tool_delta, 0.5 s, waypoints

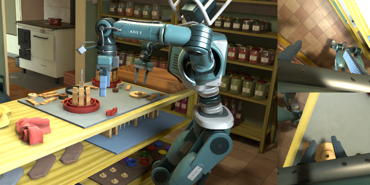R 36 525 1909, -17 95 -27, -99 -16 4, 40. L -98 346 1155, 0 100 0, 2 0 100, 110. Base. Camera 1446, 2 29 96, 100 -6 0

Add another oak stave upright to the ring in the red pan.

R396406513502522536500 L500500500500500500500 B500500500
